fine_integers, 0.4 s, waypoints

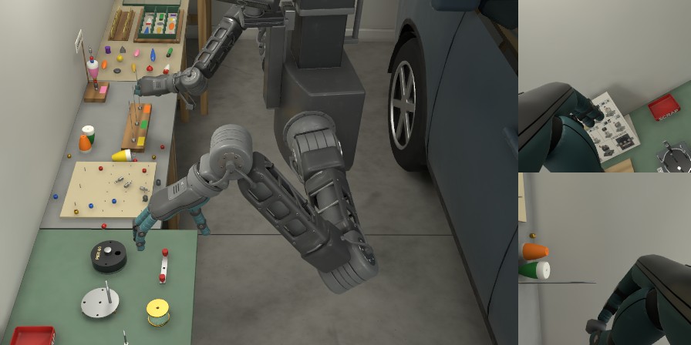R 461 -484 207, 42 -73 -54, 91 33 25, 3, tips 16 34 125, 16 60 125, 7 45 63, -10 43 57. L 382 529 552, 0 0 -100, -100 0 0, 96, tips 15 12 123, 21 -106 124, 4 -106 125, -13 -107 122. Base. Camera 375 1339 1389, -14 -75 -65, -99 15 4
46146,-48374,20654,13650,16970,-4297,338,1550,3425,12456,1581,6039,12476,671,4487,6316,-1016,4257,5667,38197,52913,55160,-22205,22222,1,9600,1500,1197,12309,2112,-10564,12424,399,-10618,12530,-1257,-10691,12154,0,0,0

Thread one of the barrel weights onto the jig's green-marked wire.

47566,-52021,22338,12410,15983,-5101,25,1561,4040,12290,1665,5495,12304,670,4440,6524,-1019,4204,5777,38191,52892,55141,-22200,22223,1,9600,1500,1196,12309,2112,-10564,12424,399,-10617,12530,-1257,-10692,12154,-14,-15,12
